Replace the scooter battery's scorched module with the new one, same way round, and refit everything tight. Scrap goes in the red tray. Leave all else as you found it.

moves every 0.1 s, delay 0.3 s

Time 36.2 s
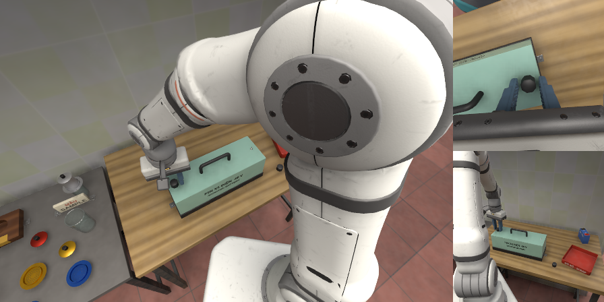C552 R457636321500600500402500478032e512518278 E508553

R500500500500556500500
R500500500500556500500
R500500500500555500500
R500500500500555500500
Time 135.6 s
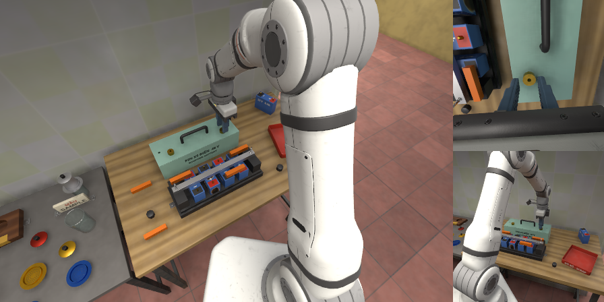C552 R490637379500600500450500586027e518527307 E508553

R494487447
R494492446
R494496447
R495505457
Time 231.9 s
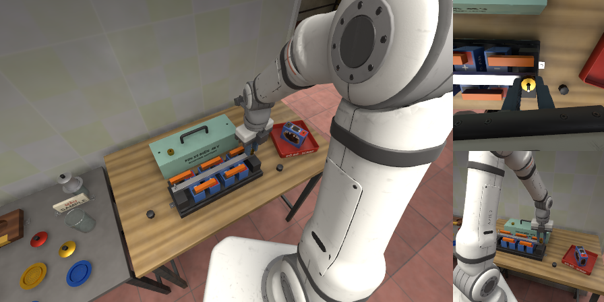C552 R515641355500600500591500540021e529518290 E508553

R500500500500556500500
R500500500501556500500
R500500500501556500500
R500500499500555501500
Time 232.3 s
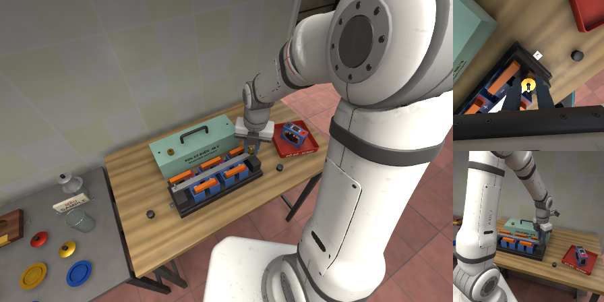C552 R515641355500600500595499470021e529518290 E508553

R500500499500555501500
R500500500501556501500
R500500500501556500500
R500500500500556500500
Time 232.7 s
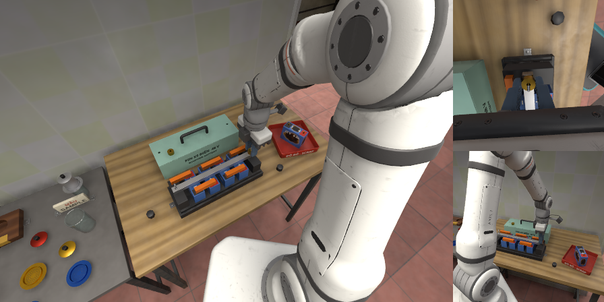C552 R515641355501600500542499409021e529518290 E508553

R500500500500555500500
R500500500501555500500
R500500500501552500500
R500500500500533500500
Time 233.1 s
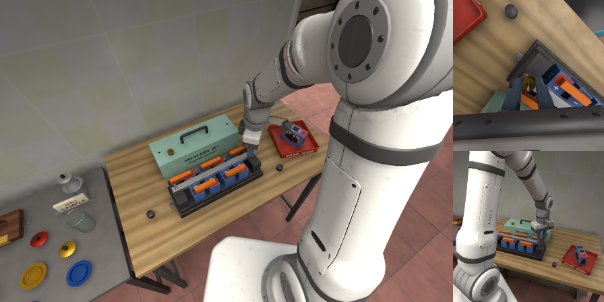C552 R515641355500600499461499408021e529518290 E508553

R500500500500512500500
hold
hold
R500500500500499500510
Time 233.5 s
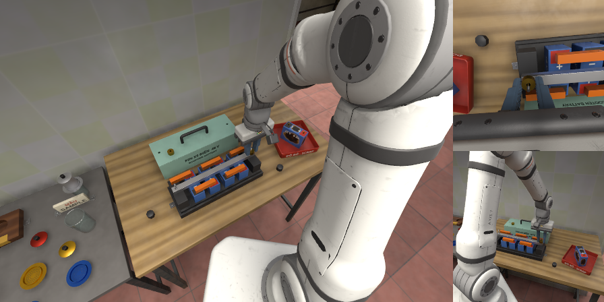C552 R515641355500600499411500454021e529518290 E508553

R500500500500495500508
R500500500500477500500
R500500500500456500500
R500500499500446500500
R500500499500445500500
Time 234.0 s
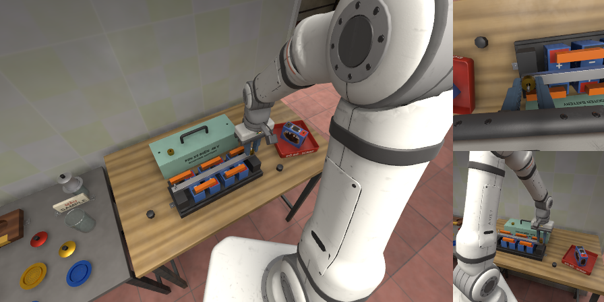C552 R515641355500600499412500452024e529518290 E508553

R500499500500445500500
R500499501500445500500
R500500500500444500500
R500500500500444499500
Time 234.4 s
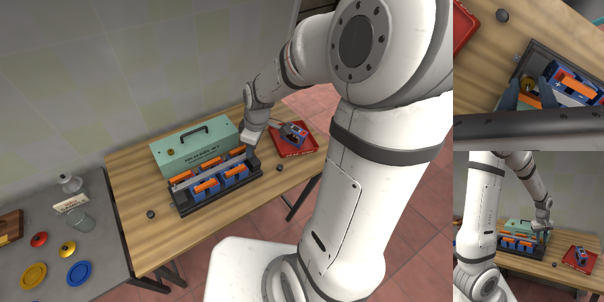C552 R515641355500600500466500406029e529518290 E508553

R500500500500445499500
R500500500500445500500
R500500500500444500500
R500500500500444500500
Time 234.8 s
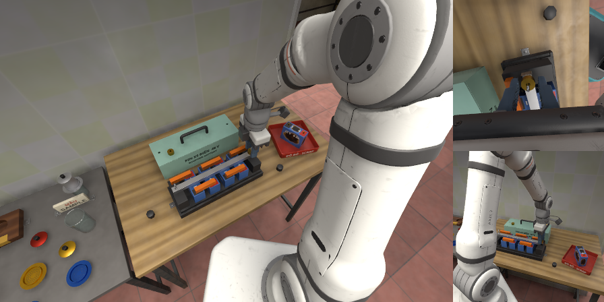C552 R515641355500600500546500411029e529518290 E508553

R500500500500445500500
R500500500500445499500
R500499500500445499500
R500499500500444500500
